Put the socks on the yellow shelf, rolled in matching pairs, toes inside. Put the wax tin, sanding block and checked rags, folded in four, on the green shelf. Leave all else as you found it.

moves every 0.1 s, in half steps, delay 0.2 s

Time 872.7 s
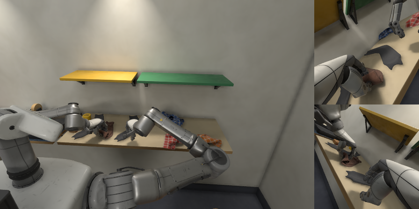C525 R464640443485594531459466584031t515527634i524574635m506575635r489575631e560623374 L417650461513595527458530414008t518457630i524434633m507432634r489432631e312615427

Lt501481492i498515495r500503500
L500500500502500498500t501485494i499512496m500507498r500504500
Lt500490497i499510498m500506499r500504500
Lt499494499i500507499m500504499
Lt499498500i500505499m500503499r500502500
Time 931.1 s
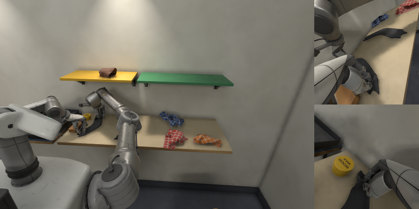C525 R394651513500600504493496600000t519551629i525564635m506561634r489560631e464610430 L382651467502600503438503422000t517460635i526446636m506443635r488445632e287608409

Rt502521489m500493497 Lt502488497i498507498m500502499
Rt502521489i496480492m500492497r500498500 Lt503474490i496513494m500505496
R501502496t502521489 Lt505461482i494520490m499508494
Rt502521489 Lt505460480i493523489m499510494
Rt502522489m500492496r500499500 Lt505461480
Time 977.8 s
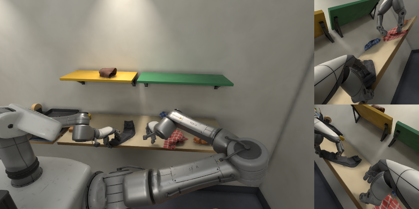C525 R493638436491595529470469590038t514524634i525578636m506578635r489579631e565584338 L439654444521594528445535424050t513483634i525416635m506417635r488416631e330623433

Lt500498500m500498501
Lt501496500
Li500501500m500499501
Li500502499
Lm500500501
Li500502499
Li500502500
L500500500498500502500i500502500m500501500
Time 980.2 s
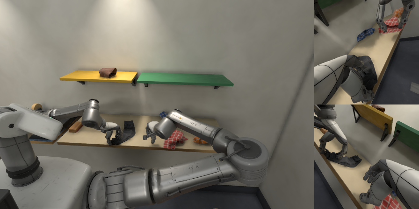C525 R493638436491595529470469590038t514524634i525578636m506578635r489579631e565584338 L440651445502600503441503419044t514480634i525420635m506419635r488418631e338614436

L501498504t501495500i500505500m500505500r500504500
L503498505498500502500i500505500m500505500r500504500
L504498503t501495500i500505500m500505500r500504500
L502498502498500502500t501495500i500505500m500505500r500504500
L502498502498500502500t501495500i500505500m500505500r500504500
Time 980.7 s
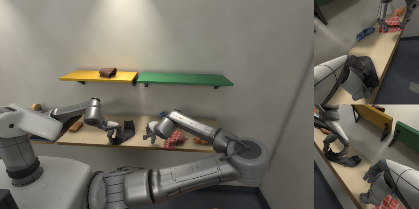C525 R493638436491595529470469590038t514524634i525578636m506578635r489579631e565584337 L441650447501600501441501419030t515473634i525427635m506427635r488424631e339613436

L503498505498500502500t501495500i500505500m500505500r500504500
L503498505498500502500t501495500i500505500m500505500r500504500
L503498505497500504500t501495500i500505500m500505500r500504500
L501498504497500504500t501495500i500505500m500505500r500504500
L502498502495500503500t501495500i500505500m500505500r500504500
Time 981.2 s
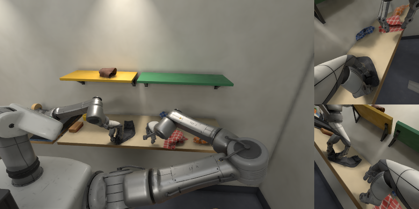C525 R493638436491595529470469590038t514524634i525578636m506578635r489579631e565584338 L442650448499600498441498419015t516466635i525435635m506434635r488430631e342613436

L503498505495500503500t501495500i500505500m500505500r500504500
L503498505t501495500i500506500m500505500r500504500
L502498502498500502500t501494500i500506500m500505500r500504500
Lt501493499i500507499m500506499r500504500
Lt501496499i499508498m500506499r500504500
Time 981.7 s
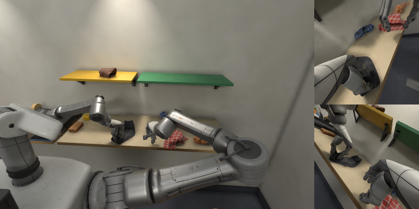C525 R493638436491595529470469590038t514524634i525578636m506578635r489579631e565584338 L443650449496600495441493420005t516462635i525441636m506441636r488437631e344612437

Lm500507499r500504500
Li499503499m500507499r500504500
Lt502487497i498505498m500503498r500506500
Lt503474492i497511496m499505496r500507500
Lt505462484i495519492m499509494
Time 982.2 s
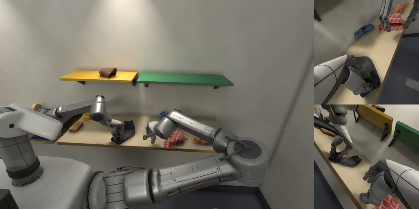C525 R493638436491595529470469590038t514524634i525578636m506578635r489579631e565584337 L443650449496600494441493420004t516464636i525444636m507444637r488443631e344612437

Lt506458479i494523489m499512493
Lt506458479m499513493
Lt506459479
Lt506459479
Lt506459480
Lt506459480
L495498495t506459480e498512500
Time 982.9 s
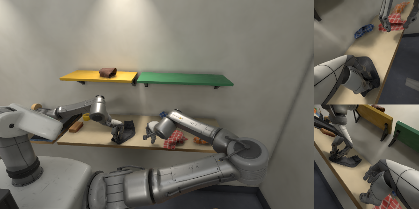C525 R493638436491595529470469590038t514524634i525578636m506578635r489579631e565584337 L443650449496600494441493420001t517461635i527444636m506443636r488448631e344612437

L492496490t506459480e496510499
L489494485502498498500t506459480
L486490481t506459480
L484488478502498498500t506459480
L484488478502498498500t506459480
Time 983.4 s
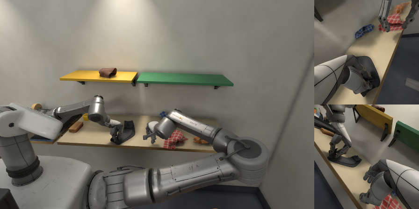C525 R493638436491595529470469590038t514524634i525578636m506578635r489579631e565584338 L441649447497600495442494419001t517461635i527444636m506443636r488448631e342613436

L484488480502500498500t506459480
L486486481502500498500t506459480
L491486486t506459480
L495486493498500502500t506459480
L501484504493500505500t506459480
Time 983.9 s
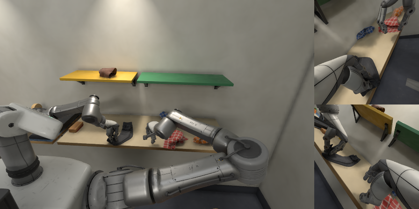C525 R493638436491595529470469590038t514524634i525578636m506578635r489579631e565584338 L438646442498600498442497418001t517461635i527444636m506443636r488448631e339611436

L508484512488500508500t506459480
L513484517485500511500t506459480
L514486519483500513500t506459480
L514492521483500513500t506459480
L514496521483500511500t506459479
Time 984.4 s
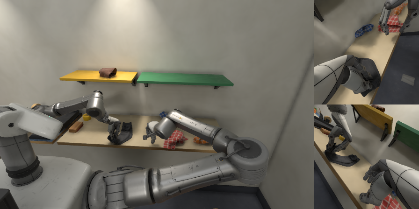C525 R493638436491595529470469590038t514524634i525578636m506578635r489579631e565584338 L440642445490599486443483419001t517461635i527444636m506443636r488448631e345607437

L514500521486500509500t506459479
L514502521486500509500t506459479
L514502519488500510500t506459479
L512504519488500510500t506459479
L511504517490500508500t506459479
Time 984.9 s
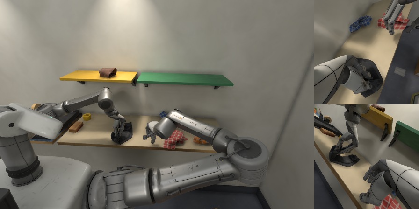C525 R493638436491595529470469590038t514524634i525578636m506578635r489579631e565584338 L444642450482595473445468423001t517461635i527444636m506443636r488448631e353606437

L509506516491500506500t506459480
L510508512493500505500t506459480
L508512512495500505500t506459480
L508514510495500505500t506459480
L504512509495500503500t506459480
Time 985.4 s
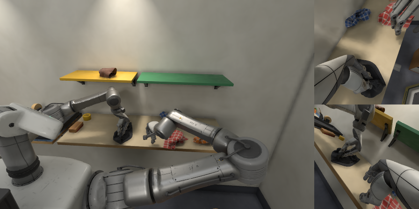C525 R493638436491595529470469590038t514524634i525578636m506578635r489579631e565584338 L447645455475590464448456427001t517461635i527444636m506443636r488448631e363605437

L503508505498500502500t506459480
Lt506459480
Lt506459480
Lt506459480
Lt506459480
L498498500505500495500t505464484i494518492m500509495r500498501
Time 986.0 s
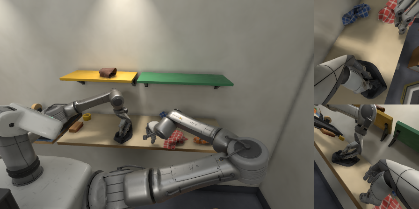C525 R493638436491595529470469590038t514524634i525578636m506578635r489579631e565584338 L448647456473589462449454428001t517461635i527444636m506443636r488448631e365606437

L498496500515500489500t501484493i497503497m500498498r500491501
L496496497522500484500t499505498i499488499m500488499r500478502
L496498497524500483500t498512499i498487499m500484500r500484500
L498498498522500484500t498515500i499483499m500485500
L498498500522500484500i499488500m500492500r500495499
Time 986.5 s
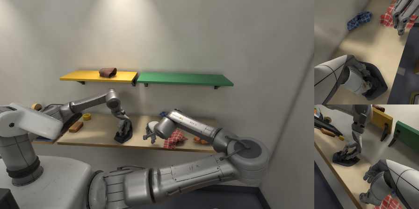C525 R493638436491595529470469590038t514524634i525578636m506578635r489579631e565584338 L448647457481594473445467423008t517461634i526438635m506436635r488434633e360606437

L500498500522500484500t499503500i499495500m500498500r500496499e471518500
L498498500522498484500m500501500
L500498498522500484500
L498498500522500484500t500499500
L498502500520500484500
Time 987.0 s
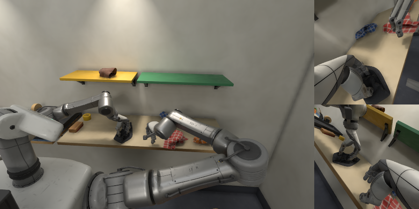C525 R493638436491595529470469590038t514524634i525578636m506578635r489579631e565584337 L449647458497600495442494418031t515473634i524426635m506426635r488426631e350610437

L500500500522500484500
L500500500521500486500
L500500500519500486500
L500500500515500489500
hold
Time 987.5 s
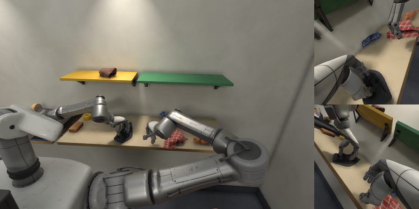C525 R493638436491595529470469590038t514524634i525578636m506578635r489579631e565584337 L450647459510598514443517419030t515472634i524426635m506426635r488426631e343613437

hold
hold
L498490500498500502500t500502500i500498500m500498500r500498500
L498482500495500503500t499506500i500495500m500495500r500494500
L498476498493500505500t499508500i500493500m500493500r500493500
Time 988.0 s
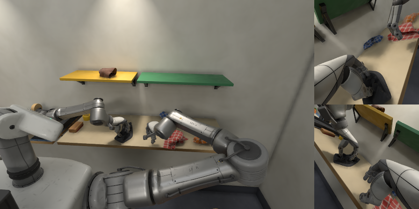C525 R493638436491595529470469590038t514524634i525578636m506578635r489579631e565584337 L450647460512598516444520420031t515473634i524426635m506426635r488426631e343613436

L498474498493500505500t499506500
L496480497495500503500
L493488492
L489494485
L484498478
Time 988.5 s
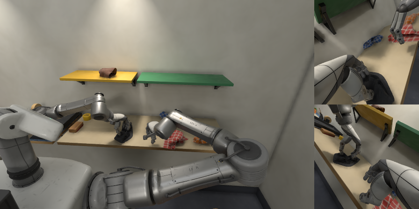C525 R493638436491595529470469590038t514524634i525578636m506578635r489579631e565584337 L450642459509599512443515419045t514480634i525419635m506419635r488419631e344609437

L481498474
L481498474t500499500
L484500480
L490504488502500500500
L493510492502500498500e494516499
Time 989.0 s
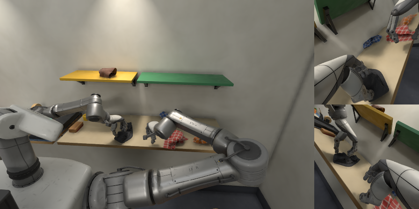C525 R493638436491595529470469590038t514524634i525578636m506578635r489579631e565584337 L446642453509599512443515419045t514480634i525419635m506419635r488419631e340609436

L495518493503500496500e492524498
L495524493505500497500e492524498
L495528495507500497500
L496522497505500497500
L496516497503500496500
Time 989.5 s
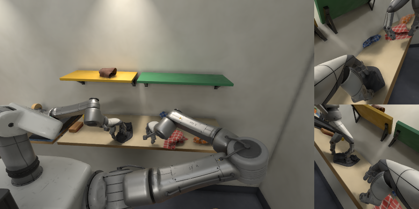C525 R493638436491595529470469590038t514524634i525578636m506578635r489579631e565584338 L445648452511598516444519420044t514479634i525419635m506419635r488419631e339613436

L498508498
L498502498
Lt500501500
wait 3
Lt500502500
hold
hold
L500500500505500497500t500499500i500502500m500503500r500503500
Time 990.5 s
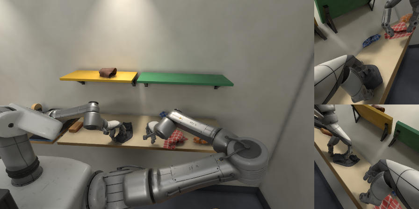C525 R493638436491595529470469590038t514524634i525578636m506578635r489579631e565584338 L445650452512598517444521420044t514479634i525419635m506419635r488419631e338615435

L502500502507500495500t501495500i500505500m500506500r500506500
L502502502507500495500t501490500i500509500m500509500r500509500
L502502502507500495500t502489500i500510500m500511500r500510500
L502502502508500493500t501491501i500510500m500505500r500505500
L501500504508500493500t500498500i500504500m500505500r500505500
L500500502507500495500t500498500i500503500m500503500
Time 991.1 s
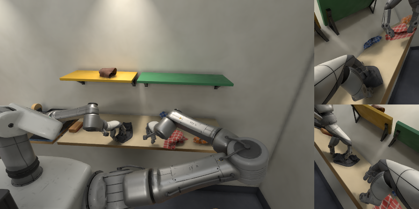C525 R493638436491595529470469590038t514524634i525578636m506578635r489579631e565584338 L446650453516596522444527421025t515470634i525428635m506429635r488429631e337617435

L502502502507500495500t500496499i500503500m500502500r500504500
L502502502507500495500t501483495i499510497m500504498r500505500
L502500502507500495500t503472489i498516494m500508496r500505500
Lt502477491m500507497r500504500
L498498498502500498500t500487495i499508497m500504499
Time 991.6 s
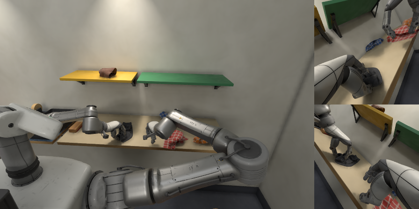C525 R493638436491595529470469590038t514524634i525578636m506578635r489579631e565584338 L446650454520594527446534423013t516463633i524435635m506433635r488434631e336618435

Lt500493498i500506498m500502500
Lt499500501i500502500m500500501r500502500
Lt499505502i500500501m500499501
Lt498508502i500498501m500499501r500502500
Lt499506502i500499501r500502500
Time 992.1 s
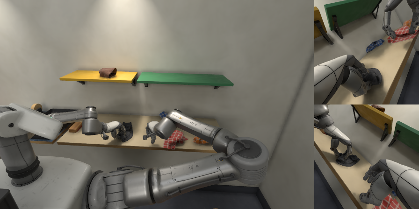C525 R493638436491595529470469590038t514524634i525578636m506578635r489579631e565584338 L447650455521593529446536424006t517458632i525437634m507436634r488438631e336619435

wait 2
Lm500501500
L498498498t501492498i500505498m500503499r500501500
L498496491498498502500t502480493i499512496m500506498
L495494485493498505500t504469486i498518493m499509496
L494490480491498506500t503470485i497518492m499510496r500501500
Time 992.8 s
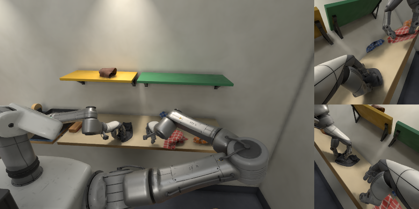C525 R493638436491595529470469590038t514524634i525578636m506578635r489579631e565584338 L447650454521593529446536424008t517461634i525438635m507436635r488441631e336618435

L494490480491496506500t503471485
L496488479488496508500t503471485r500501500
L496488481488496508500t503471486i497519492m500509497r500501500
L497488485488496510500t503471486r500501500
L498488491486496509500t503470486i498520492m500509496r500502500
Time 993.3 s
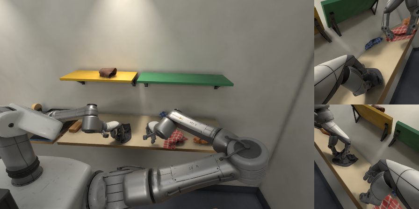C525 R493638436491595529470469590038t514524634i525578636m506578635r489579631e565584338 L446648449514597521447525419002t518457632i524438635m506439634r488442631e339614436

L500486498484496509500t503470485i499521491m500510495
L502486502483496511500t503470485
L503486507481494512500t503470485i497521491r500501500
L504486509479494512500t503470485r500501500
L504486509479494512500t503470485e532492503
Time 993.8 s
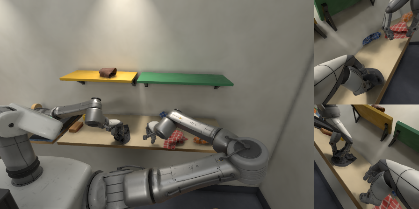C525 R493638436491595529470469590038t514524634i525578636m506578635r489579631e565584338 L445645448505600508448509415001t518456633i524438635m507439635r488444632e345609437

L504488511479496512500t503469485m499510496
L504492511479496510500t504469485
L503496513481494510500t504469485i501522491
L505498515481492510500t504469484m500510495r500501500
L508500518479492512500t504469484i499523490m500511495
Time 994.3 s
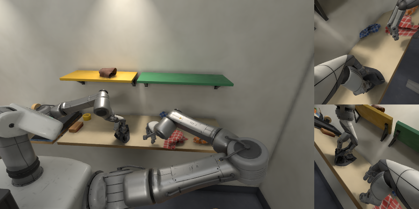C525 R493638436491595529470469590038t514524634i525578636m506578635r489579631e565584338 L447643451494599488453487413001t517456633i521438635m506440635r488445632e353607437

L508502520479494510500t504468484i494521491r500502500
L508504520482494508500t504468484
L506504518482494508500t504468484i497522490
L505508515482494508500t504468484m499512495
L505512513482494508500t504467484
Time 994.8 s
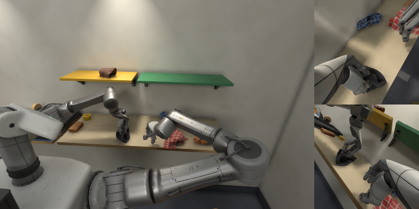C525 R493638436491595529470469590038t514524634i525578636m506578635r489579631e565584338 L449643455486594469461466415000t518456633i526440636m506440635r488446632e362606437

L504514511484496507500t504467484i496522490
L502512509489496506500t504467483r500501500
L501508504491498504500t504467483
Lt504467483m501512494
Lt504466483
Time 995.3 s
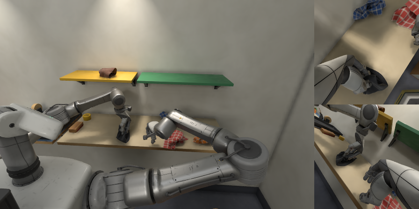C525 R493638436491595529470469590038t514524634i525578636m506578635r489579631e565584338 L450646458482587455467451419000t517456633i529442635m505441636r488447632e369607437

Lt504466483
Lt504466483m499513494
Lt504466483r500501500
Lt504466483
L498498500505500497500t503470485i492517492m498511494r500499500
L500498502516500493500t501488494i495506496m499501497r500492500
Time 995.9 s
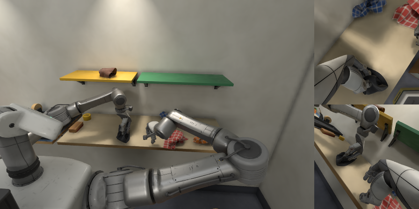C525 R493638436491595529470469590038t514524634i525578636m506578635r489579631e565584338 L450647458481587454467450420000t518456634i529442635m508440636r488448632e369607437

L500498502522500490500t498509500i497492499m499490499r500478502
L502496502522500490500t497516501i499487500m500487500r500484500
L501496504522500490500t497519501i498486500m500487500
L501498504522500490500m500493500r500495498e481506502
L500498502522500490500t499504500i500497500m500498500
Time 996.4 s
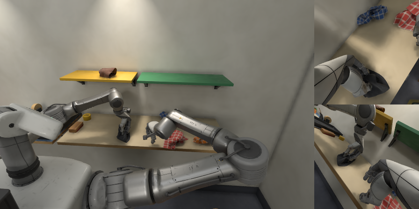C525 R493638436491595529470469590038t514524634i525578636m506578635r489579631e565584338 L451647460488595470464468412024t515469634i525429636m506428635r488430632e363606437

L499496504522500490500
L499496504522500490500t500498500i501502500
L500498502521500490500i500501500
L502498502521500490500
L501498504520500492500
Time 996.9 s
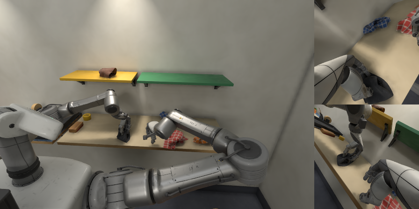C525 R493638436491595529470469590038t514524634i525578636m506578635r489579631e565584337 L452647462496599490462489408031t515473634i525426635m506426635r488426631e357607437

L499496504520500492500
L499496504520500492500
L500498502516500493500
hold
hold
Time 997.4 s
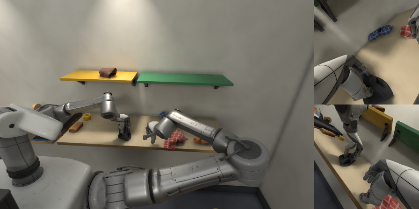C525 R493638436491595529470469590038t514524634i525578636m506578635r489579631e565584337 L453646464503600507462508408031t515473634i525426635m506426635r488426631e354606437

Lt500499500
hold
L498496500t500501500i500498500m500498500r500498500
L498490500t499506500i500495500m500495500r500494500
L498484500502500498500t498509500i500493500m500493500r500492500e505500503
L498476500i500494500e504498501
L498472500t499503500
